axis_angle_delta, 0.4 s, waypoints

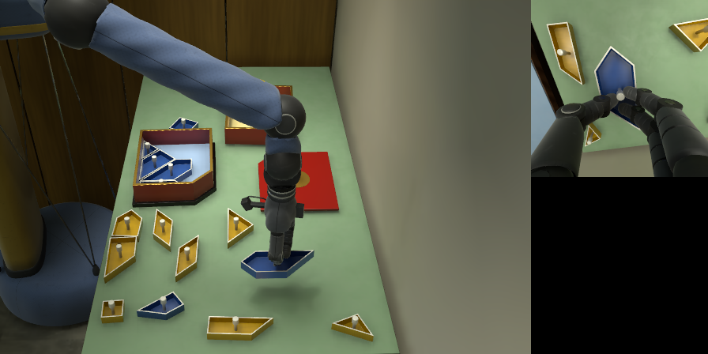R 626 -932 928, 0 0 -100, 39 92 1, 3, tips 0 -14 177, 15 15 179, -15 9 177. Base. Camera 349 -1903 1955, 19 76 -62, 97 -23 2

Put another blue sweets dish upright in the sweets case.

position: -2.7 9.1 0.7; rotation: -0.02 0.03 1.00 21.4; gripper: 0.0; thumb: 0.0 0.4 -0.2; index: 0.0 -0.6 -0.2; middle: 0.0 0.0 0.0
base: 0.0 0.0 0.0
